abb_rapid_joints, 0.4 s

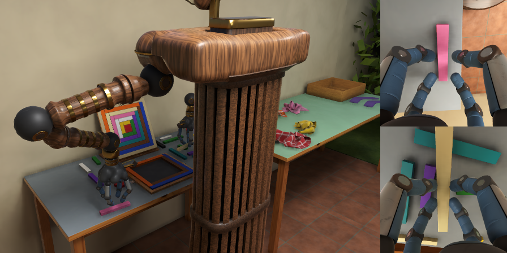R joints 72 67 -115 116 60 -78 85, 520 -311 865, 0 4 -100, 83 -56 -3, 35, tips 0 -28 178, 27 1 178, 1 27 178, -28 -1 178. L joints 88 84 -145 142 39 -65 108, 274 353 863, 0 0 -100, -78 -63 0, 47, tips 0 34 179, 34 0 179, 0 -33 179, -34 0 179. Torso joints 454. Base. Camera -905 949 1715, 70 -62 -36, -66 -75 1
T_ROB_R: MoveAbsJ [72.1,67.5,-114.6,115.8,60.1,-77.9,85.4], vmax, fine, tool0;
T_ROB_R: g_MoveTo 35.3;
T_ROB_R: Set_thumb [0.0,-28.1,178.1];
T_ROB_R: Set_index [26.8,0.9,178.1];
T_ROB_R: Set_middle [0.6,26.8,177.9];
T_ROB_R: Set_ring [-27.8,-1.3,177.8];
T_ROB_L: MoveAbsJ [88.0,83.9,-145.3,141.7,38.5,-64.8,108.2], vmax, fine, tool0;
T_ROB_L: g_MoveTo 47.4;
T_ROB_L: Set_thumb [0.0,33.8,178.9];
T_ROB_L: Set_index [34.0,0.4,179.1];
T_ROB_L: Set_middle [0.2,-33.3,178.7];
T_ROB_L: Set_ring [-33.7,0.1,178.7];
Set_torso [453.6];
Set_base [0.0,0.0,0.0];

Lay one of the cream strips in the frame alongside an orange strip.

T_ROB_R: MoveAbsJ [62.8,66.9,-116.3,118.6,58.2,-78.8,80.2], vmax, fine, tool0;
T_ROB_R: g_MoveTo 20.4;
T_ROB_R: Set_thumb [0.0,-25.7,177.2];
T_ROB_R: Set_index [22.8,-3.1,177.1];
T_ROB_R: Set_middle [-1.4,23.8,176.9];
T_ROB_R: Set_ring [-24.7,-0.2,176.7];
T_ROB_L: MoveAbsJ [88.1,83.9,-145.4,141.7,38.4,-64.7,108.1], vmax, fine, tool0;
T_ROB_L: Set_index [34.2,0.5,179.1];
T_ROB_L: Set_middle [0.2,-32.8,178.8];
T_ROB_L: Set_ring [-33.9,-0.2,178.7];
